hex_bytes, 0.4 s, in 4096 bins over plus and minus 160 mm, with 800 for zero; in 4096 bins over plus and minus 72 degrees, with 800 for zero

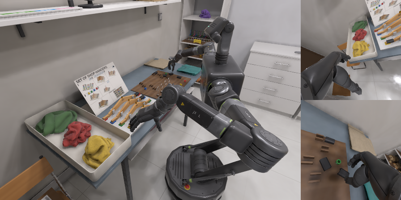R 227 735 1656, 0 100 0, -48 1 88, 36, tips 15 21 124, 23 72 125, 7 72 125, -10 40 66, -22 39 60. L -16 511 525, 0 100 0, 99 0 -17, 96, tips 15 12 123, 21 -106 124, 4 -106 125, -13 -107 122, -28 -104 102. Base. Camera 806, 0 57 82, 100 0 0

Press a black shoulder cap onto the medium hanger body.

8097FB83F8008008009FA800800800800800800800800800800800800800800800800800800800800800000800800800800800800800800800800800800800800800800800800
